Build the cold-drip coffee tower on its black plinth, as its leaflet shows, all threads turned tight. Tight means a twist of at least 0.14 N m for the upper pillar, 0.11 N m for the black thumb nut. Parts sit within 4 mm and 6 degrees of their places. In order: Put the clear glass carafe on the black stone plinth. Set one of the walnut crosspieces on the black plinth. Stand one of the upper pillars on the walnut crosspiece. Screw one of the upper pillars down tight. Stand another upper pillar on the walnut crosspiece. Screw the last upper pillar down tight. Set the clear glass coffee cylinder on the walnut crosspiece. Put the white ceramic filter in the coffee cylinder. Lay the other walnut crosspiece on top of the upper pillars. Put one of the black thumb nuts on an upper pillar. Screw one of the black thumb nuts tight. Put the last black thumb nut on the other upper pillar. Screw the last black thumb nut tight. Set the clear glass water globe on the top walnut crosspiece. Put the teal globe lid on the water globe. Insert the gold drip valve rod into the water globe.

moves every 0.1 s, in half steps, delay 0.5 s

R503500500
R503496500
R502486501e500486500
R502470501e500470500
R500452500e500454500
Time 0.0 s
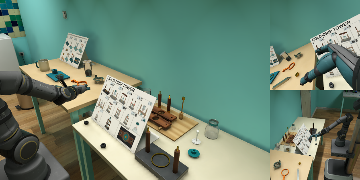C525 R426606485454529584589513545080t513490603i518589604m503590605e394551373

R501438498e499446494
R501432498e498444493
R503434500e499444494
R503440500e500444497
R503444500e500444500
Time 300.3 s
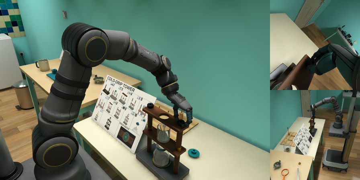C525 R545601397500600501565501424020t514522604i518556605m503555604e476523364

Rm500498500
Rt500507499
Rt500509498
Rt500510497i499493498
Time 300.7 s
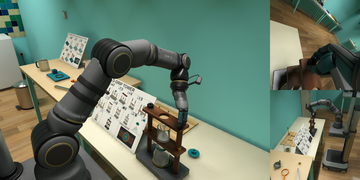C525 R545601397501600501477501403021t513522604i518556605m504556604e489534373

Rt500507498i500495499
R500498500500496500500t500502500i500499500m500499500
Rt500499500i500501500m500501500
R500500500500494500500t500498500i500501500m500502500
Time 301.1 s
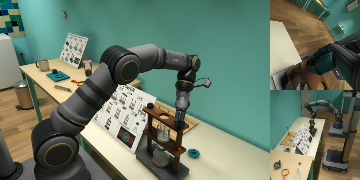C525 R545601397500600500456500410021t513522604i518556605m504555605e494539375

R500500500500484500500t500498500i500502500m500503500
R500500500500444500500t500497500i500502500m500503500
R500498500500400500500t500496500i500505500m500506500
R500498500500368500500
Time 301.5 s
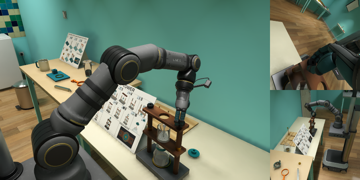C525 R545601397500600500456500410022t513521604i518556605m504556605e494539375

R500498500500354500500t499497500
R500498500500352500500i500502500
R501498498500350500500
R500498500500350500500
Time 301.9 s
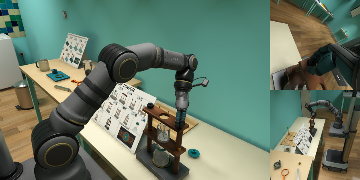C525 R545601397500600500465500406027t513519604i518558605m504558605e493537374

R498500499500352500500
R497500501500360500500
R499500502500370500500
R502500501501386498500
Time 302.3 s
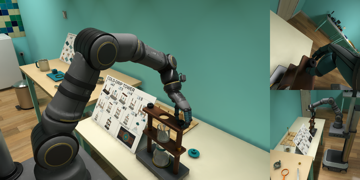C525 R545601397500600501549501413035t513515604i518563605m504563605e481526368

R502498501501404498500
R504498501501420498500
R504498501501428498500
R506498499501430498500
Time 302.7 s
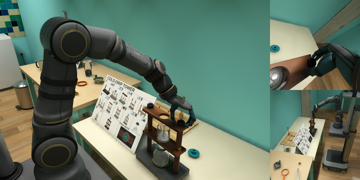C525 R545601397499600500597501477036t513515604i518563605m504563605e467518358

R503498499501426498500
R503498502501422498500
R502498504501420498500
R502498504503408499500
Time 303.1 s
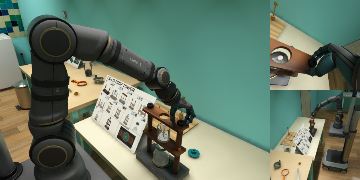C525 R545601398499600500595501531036t513515604i518563605m504563605e461517353

R502498504503386499500e575520480
R502498504503366499500
R502498501503354499500
R500500500503350499500
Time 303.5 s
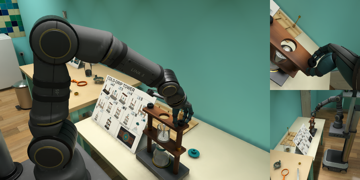C525 R545601397499600499575501566036t513515604i518563605m504563605e463517352

R499500497500350500500
R499502497500350500500
R499500497500352500500
R501500498499352502500
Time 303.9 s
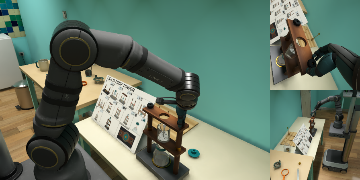C525 R545601398500600499521501598036t513515604i518563605m504563605e473520350

R501500498499352502500
R500500500499376502500
R500500500499422502500
hold
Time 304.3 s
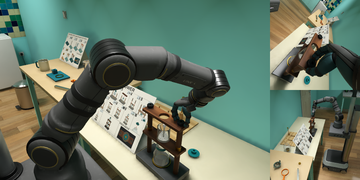C525 R545601398501600500440500580036t513515604i518563605m504563605e492530349

hold
hold
hold
Rt500503500i500498500m500498500
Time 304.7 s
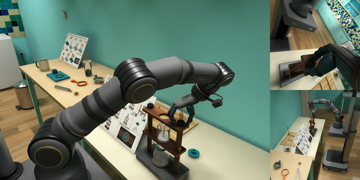C525 R545601398500600500402500522036t513515604i518563605m504563605e504543357

R500498500499502497500t500505500i500496500m500495500
R500498500499504497500i500496500
R500498500500506500500t500504500i500496500m500496500
R500500500500506500500t500504500i500496500m500497500
R500500500500506500500t501508498i499495499m500498499
R500500500500506500500t502521494i499488497m500494498
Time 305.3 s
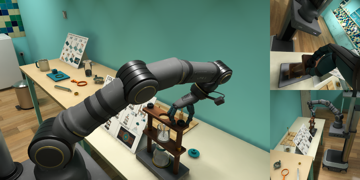C525 R545601398500600500400500507035t513515604i518563605m504563605e505545360

R498498499500512500500t502524491i499487495m500493497
R498498499500550500500t503521493i500488496m500495499
R497498501500594500500m500497499
R497498501500628500500t503518494i499489497m500498499
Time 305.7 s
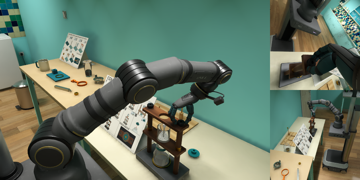C525 R545601398500600500400500509025t513520604i518558605m504558605e505545359

R497498501502644501500t503515496i499492498m500499500
R497498501502650501500t503511497i499495499m500501500
R499498502503652499500t503509498i500497499
R499498502502652501500t503507498i500498499m500502500
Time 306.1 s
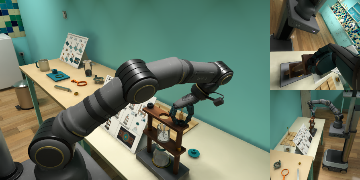C525 R545601398501600500402501518019t512523604i518556604m504554604e504543358

R499500502500652500500t502505499i500499500
R498500499500650500500t502507498
R498500499501646498500t503513497i500495499m500499500
R498500499501626498500t503516495i500492497m500497499
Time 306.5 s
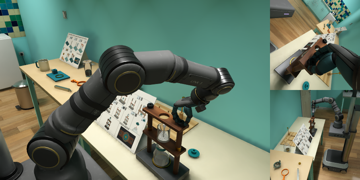C525 R545601398501600499439501579020t512522604i518556605m504554604e495532349

R500500500501604498500t504517495i499491497
R500498500501586498500t504515495m500497499
R499498502501578498500t504518495i499487497m500494499
R501498503501572498500
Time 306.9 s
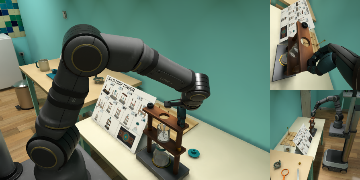C525 R545601398500600499519501598022t512521604i518556605m504556604e477521349

R501498503501570498500i500486496
R501500503501570498500t503513496i500489497m500496499
R502500501501570498500t502509498i500493498m500497499
R502500501501584498500t502506499i500495499m500498500
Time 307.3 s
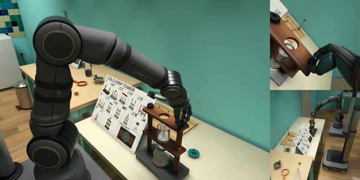C525 R545601397500600499574501567019t512524603i517557605m503556604e464517352

R502500501499606497500t502503499i500496499m501499500
R502500501499628497500t502501500i500498500
R502498501498642496500t502500500m500499500
R502498501499648497500t502502500i499496499
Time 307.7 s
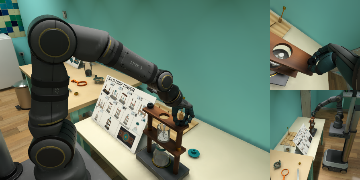C525 R545601397499600500594501533019t512524604i518557605m503555605e461517353

R502500501498650499500t502504499m500499499
R500500500498650499500t501506499i499495499m500498499
R500500500497650501500i500496499
R499500502497650501500t502508499i500495499e588576553
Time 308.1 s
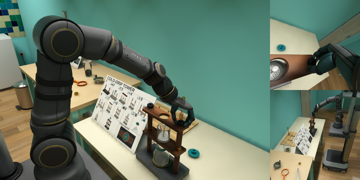C525 R545601397499600500598501480021t513523604i518557605m504555605e465518356

R499500502499650502500
R498500499499624502500t502506499i500496499
R498500499499580502500t501504499i500497499
Rt501503499m500499500
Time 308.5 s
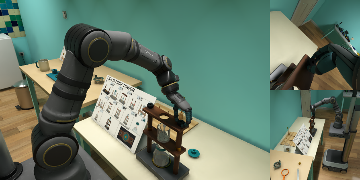C525 R545601397500600501551501414021t513522604i517556605m503555605e479525366

Rt500502499i500498500
hold
Rt500504499i500497499
Ri500498499
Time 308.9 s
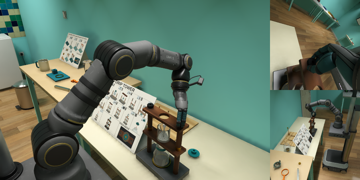C525 R545601398501600500472501404020t513522605i518557605m503555605e492536374

R500500500500498500500t500501500i500499500
R500500500500490500500t500499500i500501500m500501500
R501500498500458500500t500498500i500502500m500502500
R501500498500422500500t500498500i500502500m500503500
R501498498500392500500t500497500i500503500m500503500
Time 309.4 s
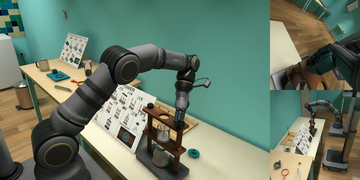C525 R545601397500600500457500410021t513521604i518556605m503554605e494539375

R501498498500380500500t500495500i500505500m500507500
R501498498500376500500t500496500
R503498499500376500500
R503498499500376500500
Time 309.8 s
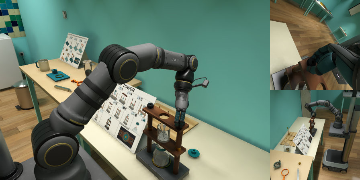C525 R545602397500600500467500406024t513520604i518558605m503556605e493538374

R500498500500382500500
R500498500500414500500
hold
R500500500500482500500
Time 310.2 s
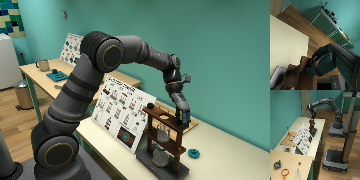C525 R545602397500600500532500405034t513516604i518563605m503562605e484529370

hold
hold
hold
R503500499500502500500t500506500i499495500m500496500
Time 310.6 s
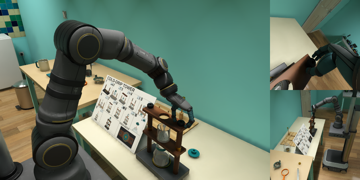C525 R545601397500600500580500441035t513515604i518563605m503563605e472521362

R503500499500504500500
R503500499500506500500i500495500m500496500
Rt500504500i500495500m500496500
R503500499500506500500t500499500i500495500m500496500
Ri500495500m500496500
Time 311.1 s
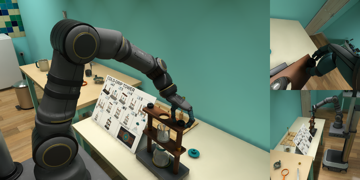C525 R545601397500600500583500444035t513515604i518563605m503563605e471520361

R503500499500506500500i500501500m500496501
R500500500500512500500m500496501
R500500500500544500500m500495500e531514515
R500500500500582500500t501504499i500497499m500499499
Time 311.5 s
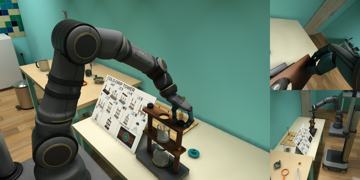C525 R545601397500600500582500443026t513520604i518558605m503559605e471520361

R500500500500614500500t501510498i500492498m500497498
R500502500500622500500t501515497i500490498m501496498
R500500500500608500500t502516496i499489497m501493497
R500500500500588500500t502517496i499489497
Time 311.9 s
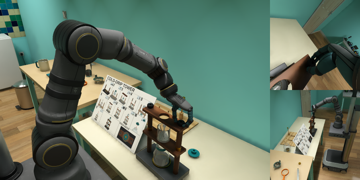C525 R545601397500600500579500439024t512518605i518557606m503554606e472521362

R500500500500572500500t503518495m500492497
R499500502500564500500t503512497i499493498m500494498
R499500502500562500500t504513497i499492498
R499500502500560500500t505515496i499491497m500493497
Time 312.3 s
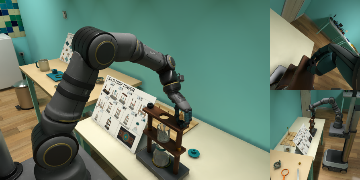C525 R545601397500600500538500407021t512520604i518554605m503554605e481526368

R500502500500562500500t505516495i499488496m500493497
R503500499500558500500t506517495e532532502
R503500499500542500500i499488496
Rt508516496
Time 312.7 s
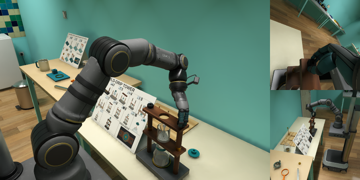C525 R545601397501600500497500400020t511521604i518554605m504554605e488533373

hold
hold
R502500501502502501500t510516495
hold
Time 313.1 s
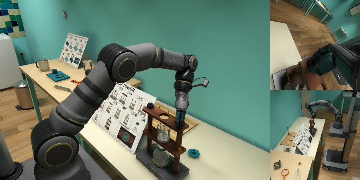C525 R545601397501600500459500409018t509522604i518554605m503553605e493538375

hold
R503500499500500500500
Rt505508498i499494498m500497499
Rt499500500i500499500m500499500
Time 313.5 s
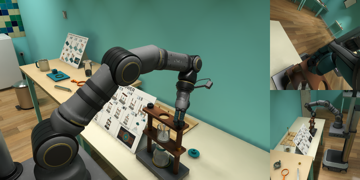C525 R545601397501600500451500413018t509522604i518554605m503553605e495540374

Rt500499500i500501500m500501500
Rt500499500i500502500m500502500
R500486500502500501500t501498500i500502500m500502500
R499458502503498502500t501497500i500503500m500503500
R496430507512488503500t502492501i500508500m500511500
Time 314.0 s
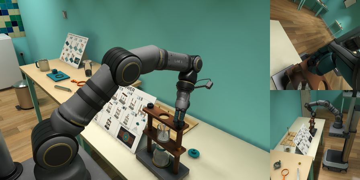C525 R545601397500600500450500413019t509522604i518555605m503553605e495540374

R490412515528476501500t503487501i499513500m500515500
R484406521542464501500t503484501i499516500m500518500
R481406526550456500500t502484500i499516500m501516500
R482410527552452498500
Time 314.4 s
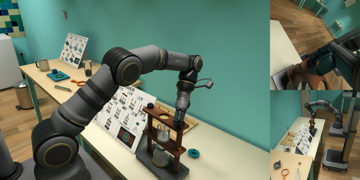C525 R545601397500600500450500413023t509520604i519557605m503556605e495540374

R483414530549448494500
R483416530549448491500t501498500
R482416531546446487500i500501500
R482416531545446486500
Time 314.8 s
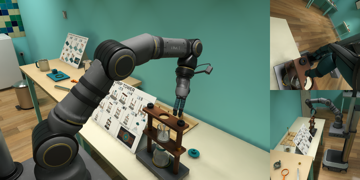C525 R543587400498599516462514408054t512506605i518572606m503573606e491534371

R481416533543446482500
R480422535541444481500
R479428539539442480500
R479436543535442480500
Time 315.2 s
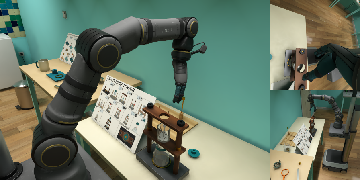C525 R540573406493591542490541409069t512498605i517580606m504580606e483526364

R477444550533440479500
R473454556530440479500
R469464561529438481500
R467474569526436481500
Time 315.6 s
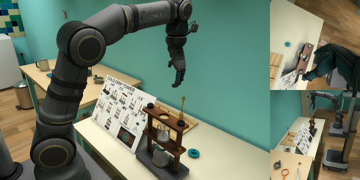C525 R537559412485579559522561424070t513498605i518581606m504580605e474521359

R465482572526436481500
R466490571524442482500
R469496561520450484500
R478498545514464490500
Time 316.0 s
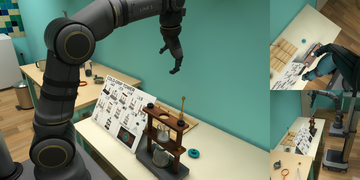C525 R532550421472570565551568448070t513498605i518581606m504580605e469519357

hold
hold
hold
hold
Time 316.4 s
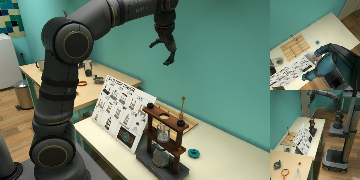C525 R526547432457565562571567480070t513498605i518581606m504580605e468519357

R503500499
B505505500
B512513500
B522523500
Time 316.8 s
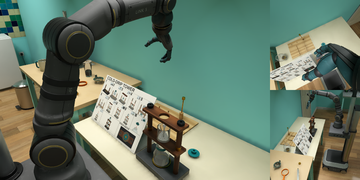C525 R523547436451564560575565492070t513498605i518581606m504580605e468519357

B530532500
B537540499
B541545499
B544548500
B545549500
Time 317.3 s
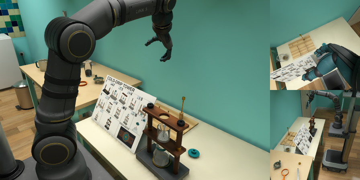C525 R524546440451564560575565492070t513498605i518581606m504580605e469519360

B544548499
B542545499
B537540500
B531533500
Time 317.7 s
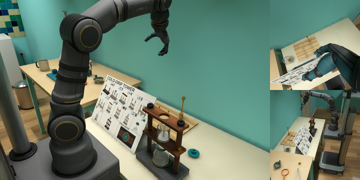C525 R524546460451564560575565492070t513498605i518581606m504580605e469519381

B522524500
B514515500
hold
hold
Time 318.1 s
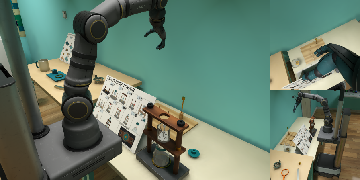C525 R525547487452564560575565491070t513498605i518581606m504580605e469519408

hold
hold
hold
hold
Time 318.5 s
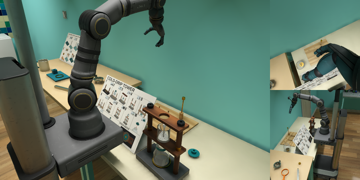C525 R525547503451564560575565491070t513498605i518581606m504580605e470519423

hold
R494524513504486493500
R488550530506470487500
R479580546510454480500
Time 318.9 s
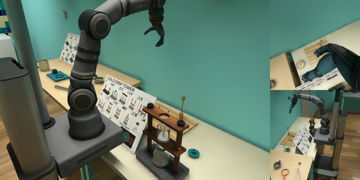C525 R525547502452564560575565491070t513498605i518581606m504580605e470519423

R475596557514444475500
R471606562516438472500
R470610564517436470500
R467610565515436469500
R467612565515436469500
